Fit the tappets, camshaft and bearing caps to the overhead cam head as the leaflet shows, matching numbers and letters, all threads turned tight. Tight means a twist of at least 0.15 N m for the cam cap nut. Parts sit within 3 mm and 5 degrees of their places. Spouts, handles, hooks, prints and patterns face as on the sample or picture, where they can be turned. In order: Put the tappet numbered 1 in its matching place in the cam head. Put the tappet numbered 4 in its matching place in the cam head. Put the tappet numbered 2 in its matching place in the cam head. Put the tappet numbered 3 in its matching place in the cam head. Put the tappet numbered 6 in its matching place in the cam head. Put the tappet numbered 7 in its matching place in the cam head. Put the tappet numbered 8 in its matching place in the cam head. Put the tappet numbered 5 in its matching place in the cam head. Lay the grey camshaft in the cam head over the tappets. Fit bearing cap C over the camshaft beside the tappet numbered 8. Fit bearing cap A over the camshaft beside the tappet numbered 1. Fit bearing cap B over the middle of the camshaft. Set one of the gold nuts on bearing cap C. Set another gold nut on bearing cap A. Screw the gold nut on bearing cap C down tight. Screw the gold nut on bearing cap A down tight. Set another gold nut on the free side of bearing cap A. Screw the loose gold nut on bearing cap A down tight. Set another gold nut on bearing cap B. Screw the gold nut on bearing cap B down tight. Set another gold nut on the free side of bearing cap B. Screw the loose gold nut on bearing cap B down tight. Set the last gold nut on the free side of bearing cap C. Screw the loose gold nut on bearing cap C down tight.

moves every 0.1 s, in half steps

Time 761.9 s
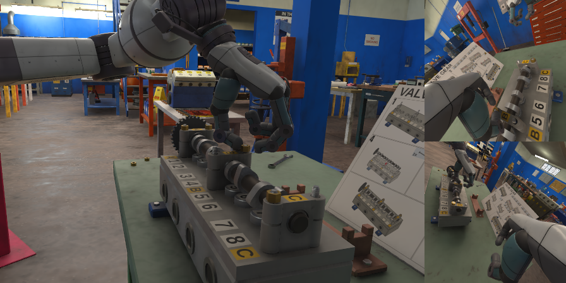C513 R555519283500600500544500590010t524537633i526580635m509554592e468498186 L519534384500600501407500538006t526462634i526425635m509445593e436501490

L484502522t497495498
L476502490t499498499
L480500467
L499500464
L518500479
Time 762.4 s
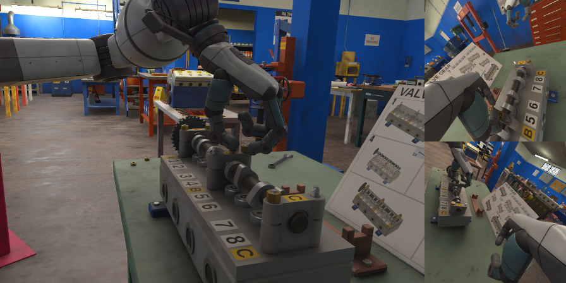C513 R555519283499600500544500590010t524537633i526580635m509554592e468498187 L516535380500600500407500538003t524458633i526424636m509445593e436501490

L526500511
L521500534t500499500e483500511
L504502537e473496517
L484502522t497495499
L475500491t499498500
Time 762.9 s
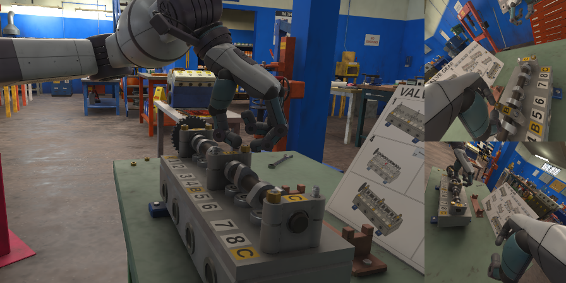C513 R556519283499600500544500590010t524537633i526580635m509554592e468498187 L517535386500600500407500538003t524458633i526424636m509445593e433501492

L480498467
L499500464t500501500
L517500477
L526500511
L521500534
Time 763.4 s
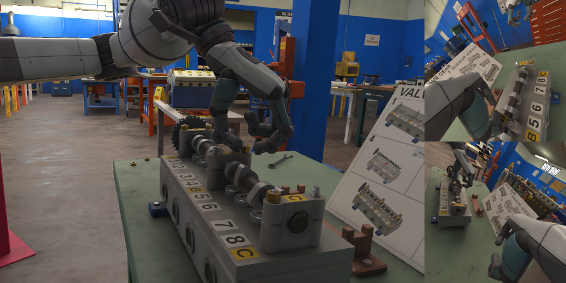C513 R555519283500600500544500590010t524537633i526580635m509554592e468498187 L518535382500600500407500538007t526463635i526425635m509445593e437501489

L502502538t498496499
L484504522t498495498
L476502490t500498499
L479498466e515490490
L499498464e524488485
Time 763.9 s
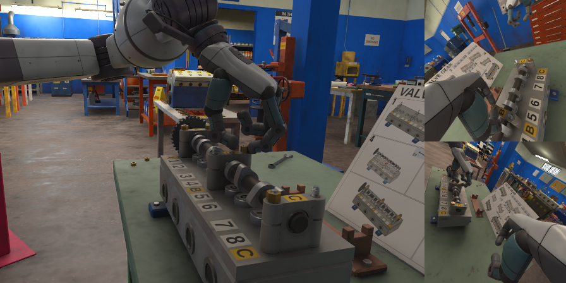C513 R556519283499600500544500590010t524537633i526580635m509554592e468498187 L515535382500600500407500538004t524458633i526423636m509445593e435501491

L518500479t500501500
L526500511
L522500533
L511502533t498496499
L496502518t498495499
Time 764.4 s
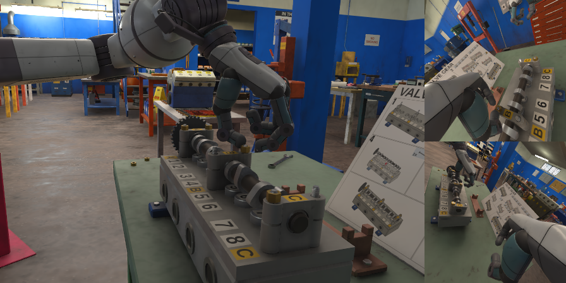C513 R555519283499600500544500590010t524537633i526580635m509554592e468498187 L519535385500600500407500538004t524460633i526425635m509445593e435501491

L491502505t500498500
hold
hold
hold
hold
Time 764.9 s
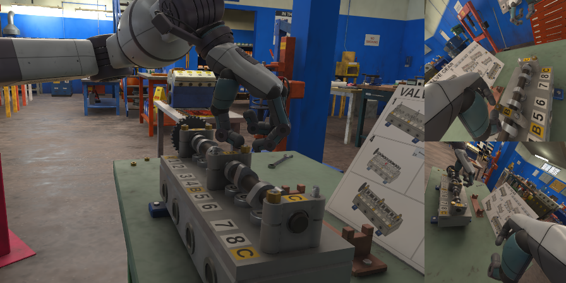C513 R555519283499600500544500590010t524537633i526580635m509554592e468498187 L518535386500600500407500538003t524458633i526425635m509445593e434502491

L493498504
L485498501
L481498485
L485500467
L501502463
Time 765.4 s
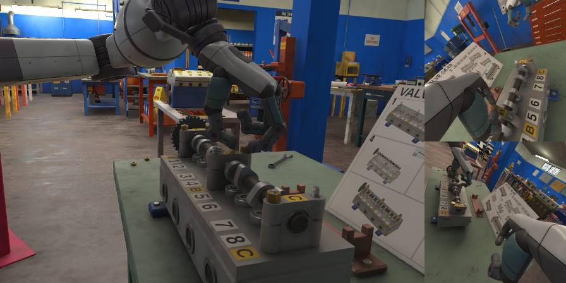C513 R555519283499600500544500590010t524537633i526580635m509554592e468498187 L515535382500600500407500538004t524458633i526423636m509445593e435501491

L520502478e524492485
L526500511
L520500533
L502500538
L484502525t496496498
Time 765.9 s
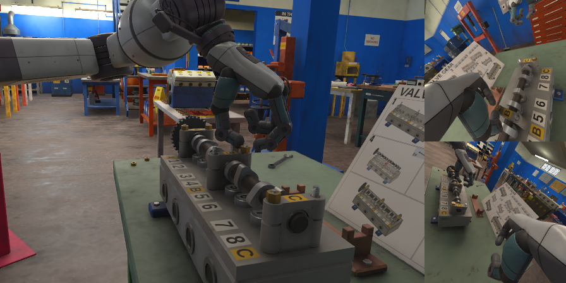C513 R555519283500600500544500590010t524537633i526580635m509554592e468498187 L518535386500600500407500538004t524459634i526425635m509445593e435501491

L475502491t499498499
L479500466
L500500462t501500500
L520500478
L529500512
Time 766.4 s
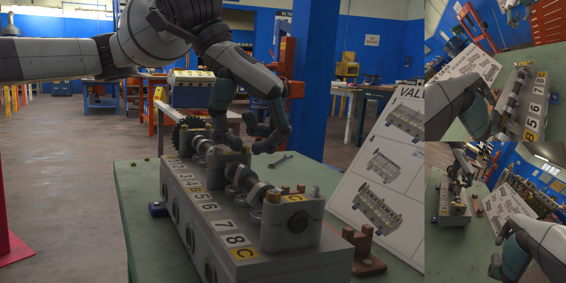C513 R555519283499600500544500590010t524537633i526580635m509554592e468498187 L518534380500600500407500538005t525461634i526425635m509445593e438501489

L521500534e483500511
L500502538t497496499e471498518
L481502524t495495498
L473502492t498498499
L480498467t500500499
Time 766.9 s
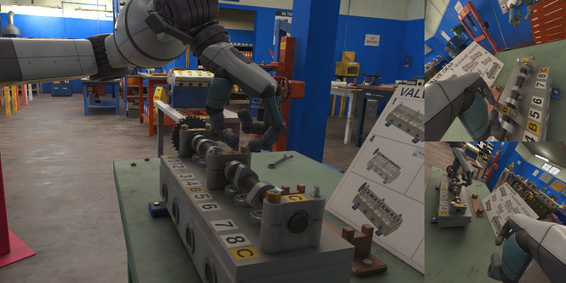C513 R556519283499600500544500590010t524537633i526580635m509554592e468498187 L516535385500600500407500537005t523458633i526421637m509445593e433501492

L500500462t501500500
L520502474
L530500509
L522500533t500499500
L509502534
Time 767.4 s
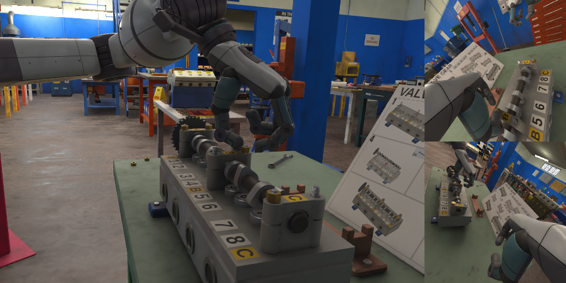C513 R555519283500600500544500590010t524537633i526580635m509554592e468498187 L519534384500600500407500538007t526462634i526425635m509445593e436502490

L495502516t497494498e482496512
R502502499 L487502493t499497499
L488498482500502500500t500499500
L492500486500512500500t500501500
L497502495500520500500
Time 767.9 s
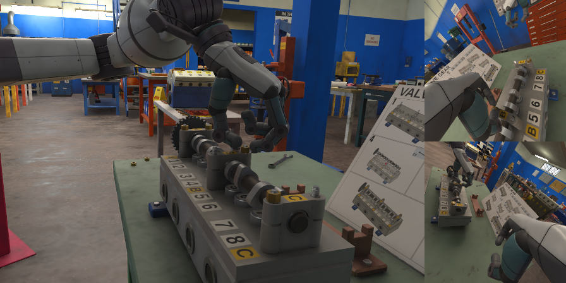C513 R555519283499600500544500590010t524537633i526580635m509554592e468498187 L517535382500600500410500543003t524459633i526425635m509445593e435501491

L501504502498516501500
hold
hold
hold
hold
hold
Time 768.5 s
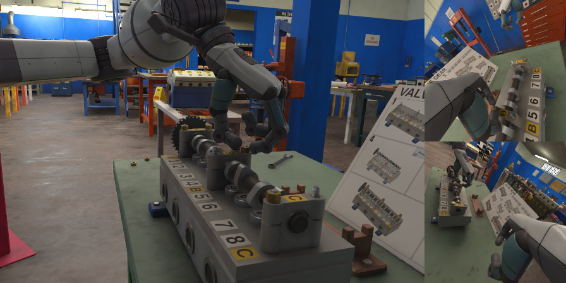C513 R555519283499600500544500590010t524537633i526580635m509554592e468498187 L517535383500600500412500547004t524459633i526425635m509445593e434503491

Lt500496500i500504500
Lt500495500i500505500
Lt501500500i500505500
Lt501497498i501503498
Lt502488494i502511493m500500497
Lt503480490i504517489m500501496
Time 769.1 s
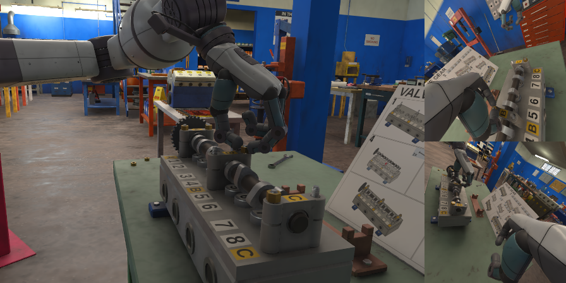C513 R555519283499600500544500590010t524537633i526580635m509554592e468498187 L517535383500600500412500547000t524457633i527428635m509445591e434503491

Lt503479488i504519488
Lt503478488i504520488m500500496
Lt502482490i503517490m500500496
Lt502485493i502513493m500500496
L499500498500516500500t503488494i498511494m500500496
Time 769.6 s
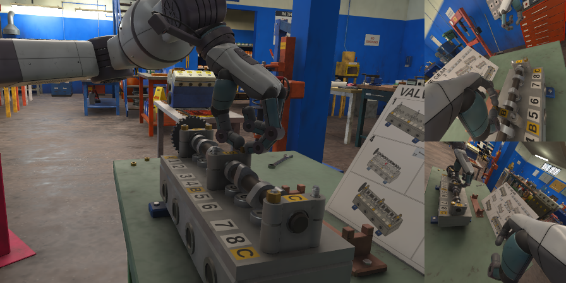C513 R555519283499600500544500590010t524537633i526580635m509554592e468498187 L517535383500600499413500548000t521455633i531429635m509446585e434503491

L500500496500546500500t504487494i496511493m500500496
L502500499500568500500t506484492i501515491m500500496e504520498
L502502499500576500500t506482490i503517489m500500496
L501502497500576500500t505480489i504519488m500499497
L501502497498574501500t504479488i504520487
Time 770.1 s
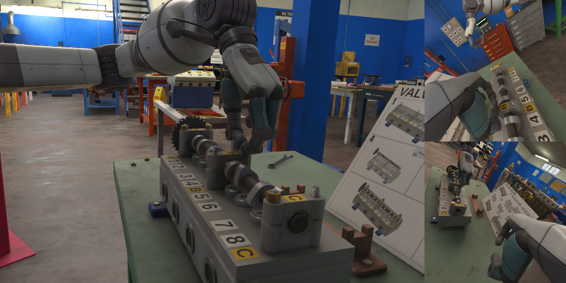C513 R555519283499600500544500590010t524537633i526580635m509554592e468498187 L517535383500600500457500591000t524456633i530428636m509445579e437508490

L498502496498576501500t504479488m500499499e543524470
L501502497500576500500
L500502496501576502500
L498502496501576502500e560512450
L496502497501560502500
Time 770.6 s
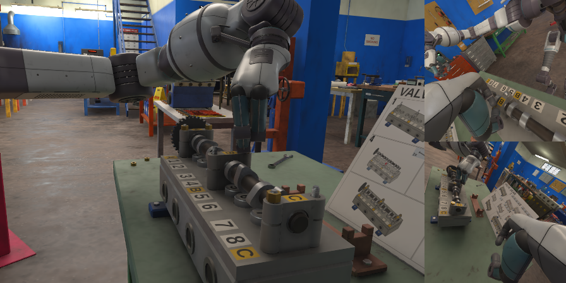C513 R556519283499600500544500590010t524537633i526580635m509554592e468498187 L517535382500600499524501597000t529456633i527428636m509445578e450514480

L496502497503530501500
hold
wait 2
Lt499489495i502511494
Lt500499500i500501500
Lt500501500i500499500
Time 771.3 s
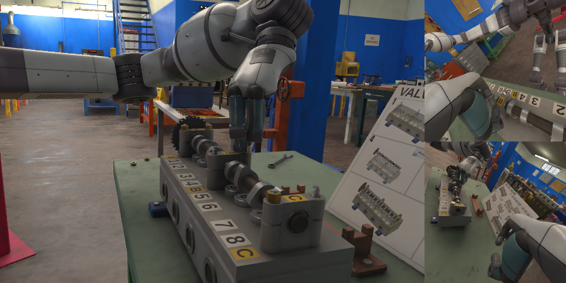C513 R555519283499600500544500590010t524537633i526580635m509554592e468498187 L517535382500600500532500595000t529456633i527428636m509445578e453514477

hold
Lt500501500i500498500
Lt500501500i500498500
Lt501503500i500497500
hold
hold
